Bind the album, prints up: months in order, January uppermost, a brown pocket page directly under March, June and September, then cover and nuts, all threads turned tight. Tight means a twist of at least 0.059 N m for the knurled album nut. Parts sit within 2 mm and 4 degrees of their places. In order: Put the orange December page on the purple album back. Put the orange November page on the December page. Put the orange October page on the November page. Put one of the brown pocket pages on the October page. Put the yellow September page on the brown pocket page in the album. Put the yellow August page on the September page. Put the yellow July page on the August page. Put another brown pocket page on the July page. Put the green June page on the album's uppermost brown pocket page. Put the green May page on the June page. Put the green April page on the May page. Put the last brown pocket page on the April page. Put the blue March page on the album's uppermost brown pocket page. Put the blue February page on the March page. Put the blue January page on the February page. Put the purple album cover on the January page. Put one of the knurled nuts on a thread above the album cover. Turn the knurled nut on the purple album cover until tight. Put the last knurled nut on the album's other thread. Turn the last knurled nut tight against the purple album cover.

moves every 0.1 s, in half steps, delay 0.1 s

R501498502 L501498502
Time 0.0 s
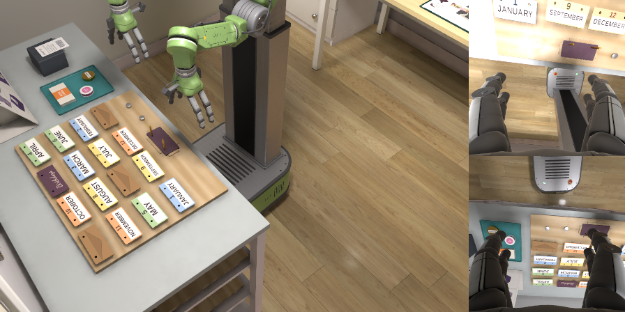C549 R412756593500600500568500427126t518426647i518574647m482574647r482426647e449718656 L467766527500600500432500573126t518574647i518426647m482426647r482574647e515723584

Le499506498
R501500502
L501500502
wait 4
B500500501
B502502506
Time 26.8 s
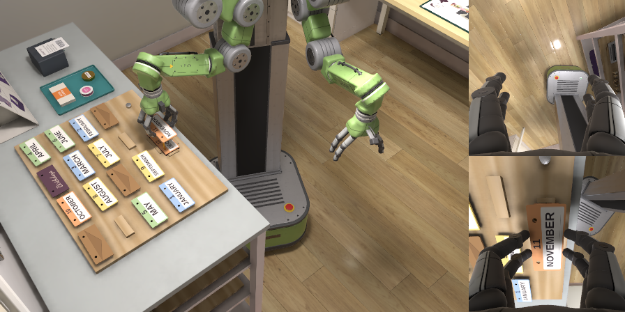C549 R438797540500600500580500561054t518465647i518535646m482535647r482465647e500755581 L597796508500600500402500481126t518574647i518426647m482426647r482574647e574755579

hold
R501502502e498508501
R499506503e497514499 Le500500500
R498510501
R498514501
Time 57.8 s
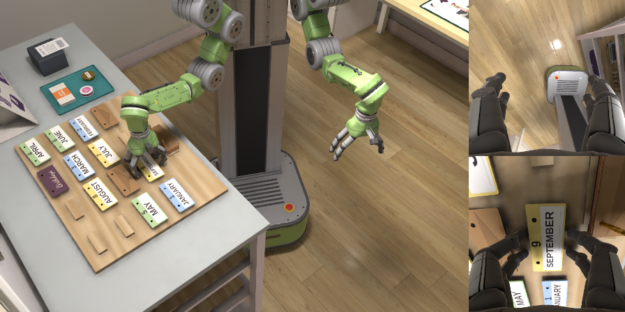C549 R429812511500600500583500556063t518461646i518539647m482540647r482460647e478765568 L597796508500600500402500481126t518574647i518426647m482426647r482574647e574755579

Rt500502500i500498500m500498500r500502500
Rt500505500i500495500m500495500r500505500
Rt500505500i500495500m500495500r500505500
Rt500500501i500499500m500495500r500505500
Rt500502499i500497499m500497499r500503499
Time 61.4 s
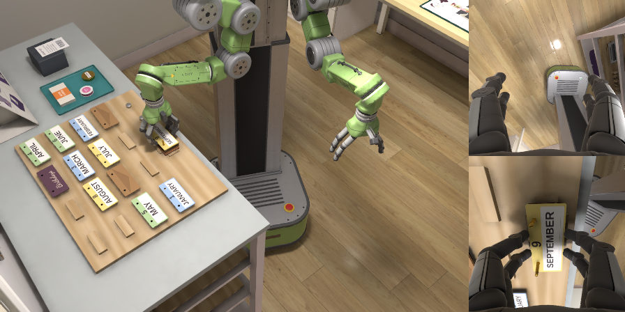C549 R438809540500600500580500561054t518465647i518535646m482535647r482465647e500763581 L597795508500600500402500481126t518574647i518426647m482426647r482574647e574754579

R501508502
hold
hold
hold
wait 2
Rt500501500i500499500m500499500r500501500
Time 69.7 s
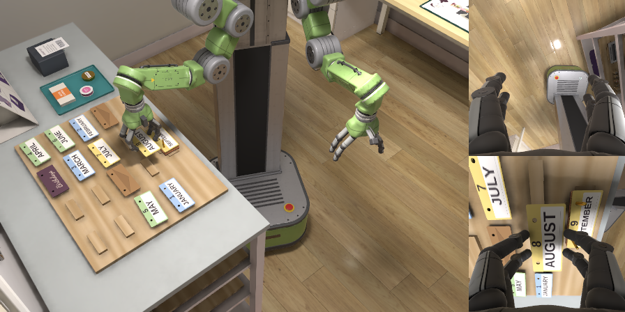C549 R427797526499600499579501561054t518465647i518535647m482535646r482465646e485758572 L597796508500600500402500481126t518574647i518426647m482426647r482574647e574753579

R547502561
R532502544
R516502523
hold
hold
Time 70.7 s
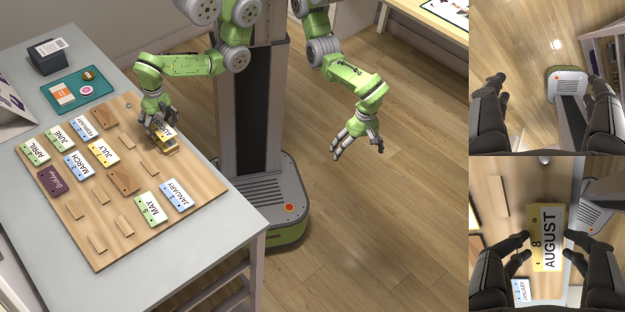C549 R438797540500600500579500561054t518465647i518535647m482535646r482465646e500756581 L597796509500600500402500481126t518574647i518426647m482426647r482574647e574753579

hold
hold
R497502499
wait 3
R499502503
R499504503
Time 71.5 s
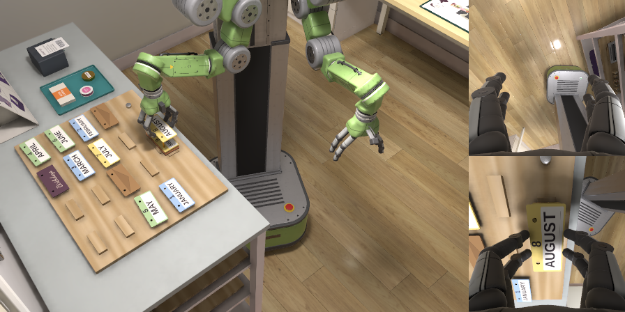C549 R438797540500600500579500561054t518465647i518535647m482535646r482465646e499756581 L597796508500600500402500481126t518574647i518426647m482426647r482574647e574753579

R498510501
R498516501e499518498
R498518501
R500518500
R501522502
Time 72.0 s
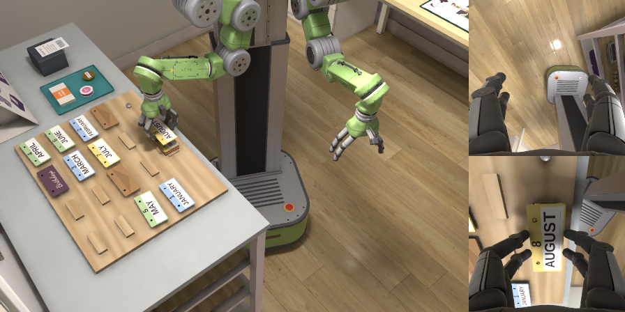C549 R438801540500600500579500561054t518465647i518535647m482535646r482465646e499759581 L597795508500600500402500481126t518574647i518426647m482426647r482574647e574754579

R499528503
R498530501
R500528500
R501518502
R501508502
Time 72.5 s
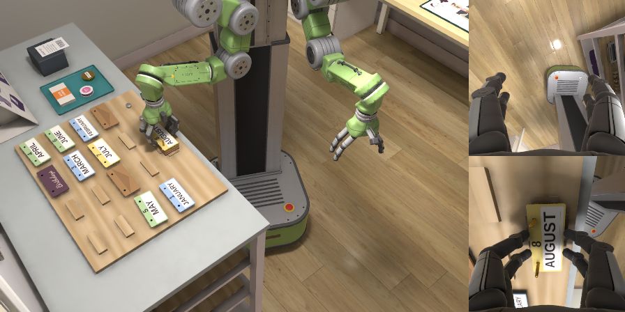C549 R438808540500600500579500561054t518465647i518535647m482535646r482465646e500763582 L597795508500600500402500481126t518574647i518426647m482426647r482574647e574754579

hold
hold
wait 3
Rt500501500i500499500m500499500r500501500
Rt500499500i500499500m500499500r500501500
Ri500501500m500501500r500499500
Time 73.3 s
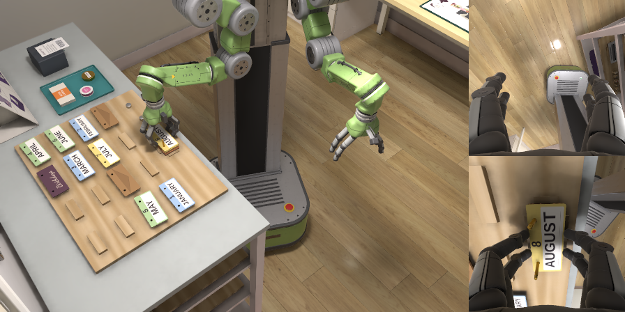C549 R438809540500600500579500561054t518465647i518535647m482535646r482465647e501763582 L597796508500600500402500481126t518574647i518426647m482426647r482574647e574754579

Rt500498500i500502500m500502500r500498500
Rt500498500i500503500m500503500r500497500
Rt500497500i500503500m500504500r500497500
Rt500494500i500506500m500505500r500495500
Rt500495500
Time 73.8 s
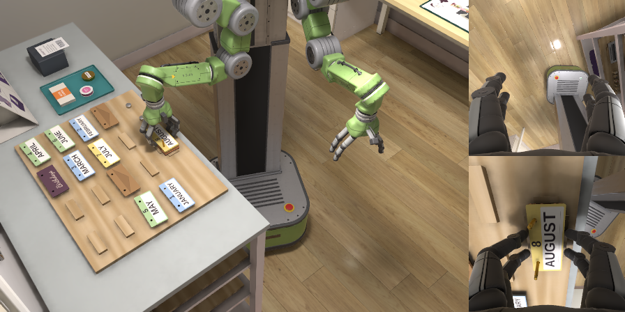C549 R438809540500600500579500561060t518462647i518538647m482538646r482462647e501763582 L597796508500600500402500481126t518574647i518426647m482426647r482574647e574754579

Rm500503500
hold
Rr500499500
R498498501
R498488501
R500470500
R489452497
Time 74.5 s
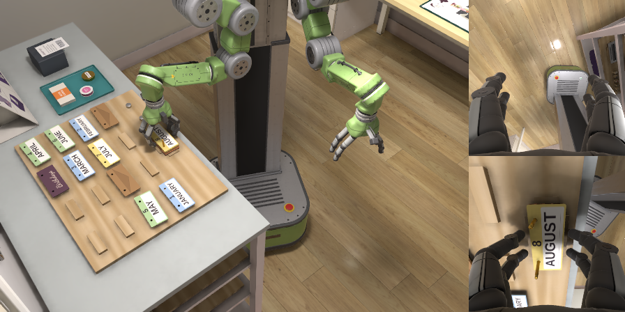C549 R438808540500600500579500561069t518458647i518542647m482542646r482458647e500763581 L597796508500600500402500481126t518574647i518426647m482426647r482574647e574754579

R470440492
R445452485
R423476478500498500500
R409496474
R405506471500498500500
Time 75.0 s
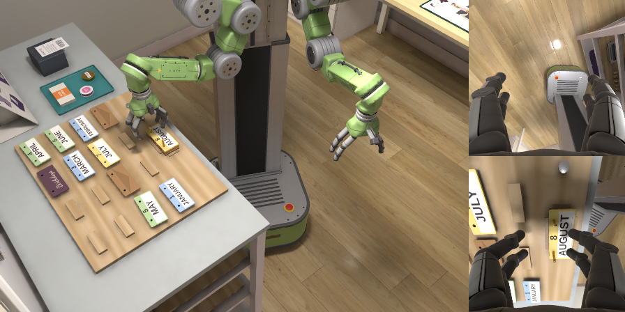C549 R427796537500600500579500561069t518458647i518542647m482542646r482458647e490758573 L597796509500600500402500481126t518574647i518426647m482426647r482574647e574754579

R406512473e422498457
R407520475e427496461
R409526474499498503500e427504466
R413530474
R428528479
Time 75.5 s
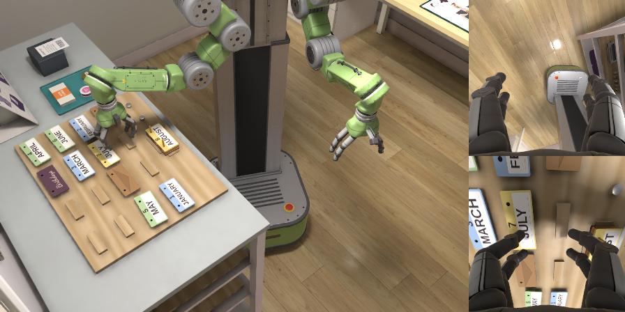C549 R401801530501600501578499562069t518458647i518542647m482542646r482458647e468757562 L597796508500600500402500481126t518574647i518426647m482426647r482574647e574754579

R451528487
R473524493
hold
hold
hold
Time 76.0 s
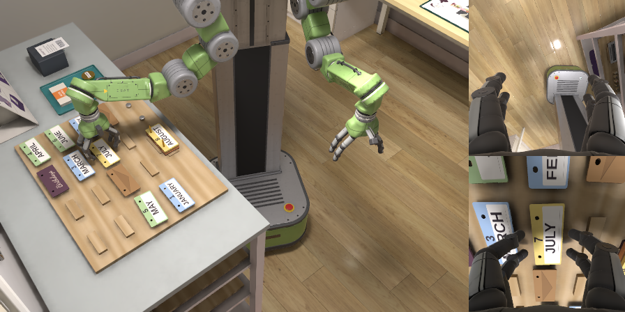C549 R389807526500600500578499563069t518458647i518542647m482542646r482458647e458760557 L596795508500600500402500481126t518574647i518426647m482426647r482574647e574754579

hold
hold
hold
hold
hold
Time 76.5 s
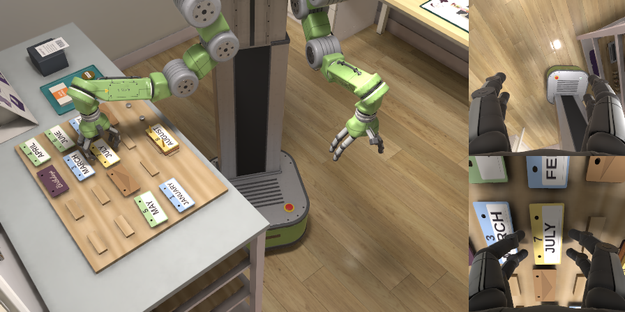C549 R390807526500600500578500563069t518458647i518542647m482542646r482458647e458760557 L597795508500600500402500481126t518574647i518426647m482426647r482574647e574754579

hold
R504498502
hold
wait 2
R501510502
R501520502
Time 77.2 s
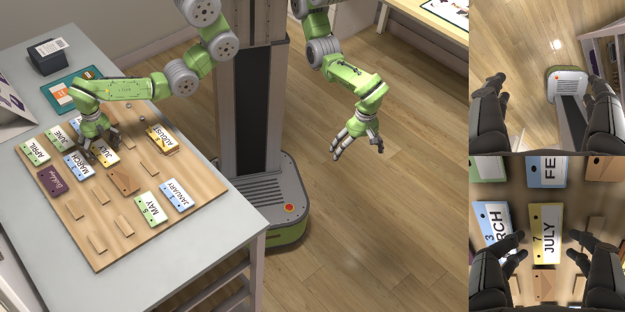C549 R390807526500600500578500563069t518458647i518542647m482542646r482458647e458760557 L597795508500600500402500481126t518574647i518426647m482426647r482574647e574754579

R501520502
R501514502
hold
R501500502
hold
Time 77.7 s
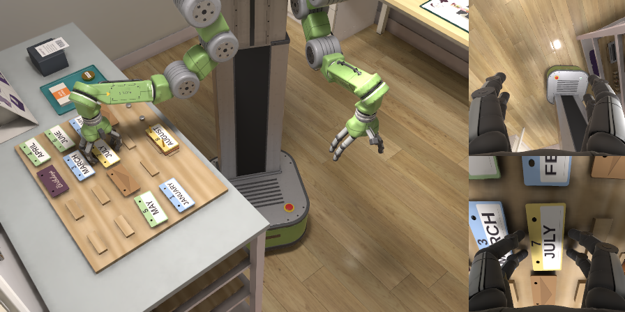C549 R390811526500600500578500563069t518458647i518542647m482542646r482458647e459762558 L597795508500600500402500481126t518574647i518426647m482426647r482574647e574754579

hold
Rt500505500i500495500m500494500r500506500
Rt500511500i500489500m500489500r500511500
Rt500502500i500497500m500497500r500503500
Rt500502500i500496500m500497500r500503500
Rt500502500m500498500r500502500
Rt500505499i500496499m500496499r500504499
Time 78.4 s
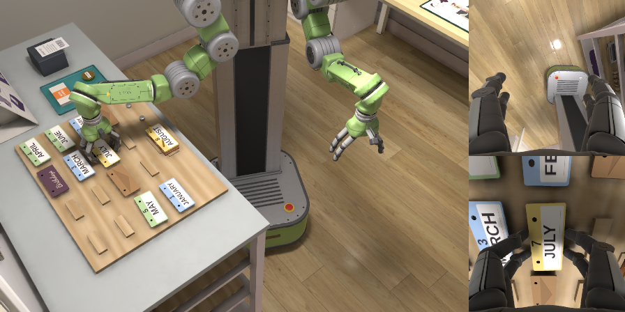C549 R390811526500600500578500563057t518463647i518536647m482536647r482464647e459762558 L597795508500600500402500481126t518574647i518426647m482426647r482574647e574754579

hold
hold
R501492502t500502500m500497500r500503500
R501476502
R504456502
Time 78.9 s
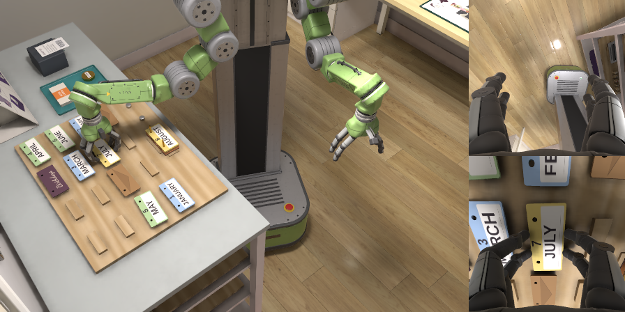C549 R390810526500600500578500563054t518465647i518535646m482535646r482465646e459761558 L597795508500600500402500481126t518574647i518426647m482426647r482574647e574754579

R512434505
R536436511
R568460521
R589482527500502500500
R598494529
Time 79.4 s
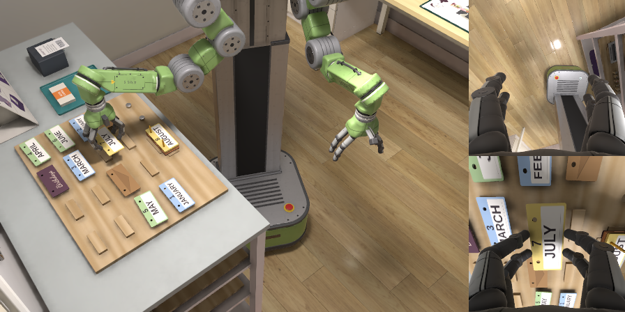C549 R398798528499600500578500563054t518465647i518535646m482535646r482465646e465756560 L596795508500600500402500481126t518574647i518426647m482426647r482574647e574754579

R599500531
R596502530501502497500
R595502529
R595504529
R584504526
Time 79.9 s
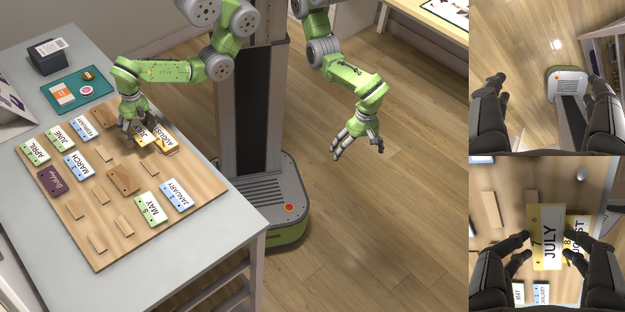C549 R424797536499600500579501561054t518465647i518535646m482535646r482466646e488756572 L597796508500600500402500481126t518574647i518426647m482426647r482574647e574754579

R562502520e544502537 Le500498500
R540502514
hold
hold
hold
